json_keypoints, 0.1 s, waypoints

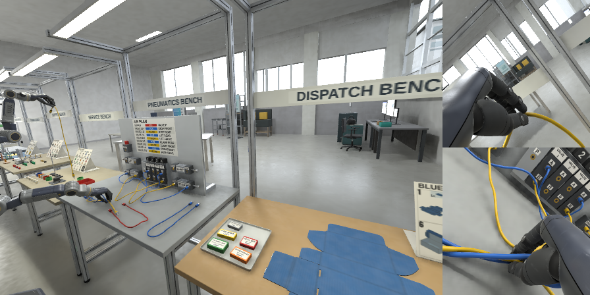R 582 -361 867, 31 0 -95, 95 0 31, 0, tips 11 41 124, 18 54 126, 4 57 124, -13 50 122, -28 51 109. L 621 341 1541, 67 0 -74, -74 0 -67, 0, tips 17 -40 126, 22 -55 127, 4 -54 123, -13 -49 122, -27 -51 109. Base. Camera 33 -1653 1416, 83 53 -19, 53 -85 -6
{"right": {"points": [544.8, -360.6, 981.2, 572.7, -361.1, 864.1, 591.7, -361.1, 870.3], "thumb": [11.3, 41.4, 124.5], "index": [17.7, 54.2, 125.9], "middle": [3.8, 57.0, 124.3], "ring": [-12.7, 50.4, 122.1], "little": [-28.0, 51.2, 109.2]}, "left": {"points": [540.7, 341.5, 1630.3, 613.7, 341.2, 1534.5, 628.5, 341.2, 1547.9], "thumb": [16.8, -39.7, 125.8], "index": [21.9, -54.8, 126.6], "middle": [3.8, -54.4, 123.4], "ring": [-13.0, -49.4, 121.7], "little": [-27.1, -51.0, 109.4]}, "base": [0.0, 0.0, 0.000]}

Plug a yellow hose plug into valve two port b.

{"right": {"points": [544.8, -361.1, 980.9, 572.4, -361.6, 863.7, 591.9, -361.7, 870.1], "thumb": [18.3, 68.9, 112.3], "index": [19.3, 37.7, 119.2], "middle": [4.3, 51.1, 121.8], "ring": [-12.3, 48.7, 121.2], "little": [-27.7, 51.1, 109.1]}, "left": {"points": [540.6, 342.1, 1630.4, 613.3, 342.0, 1534.4, 628.6, 341.9, 1548.2], "thumb": [18.5, -70.5, 111.8], "index": [19.9, -37.9, 119.6], "middle": [4.1, -51.1, 122.2]}, "base": [0.5, -0.7, 0.000]}
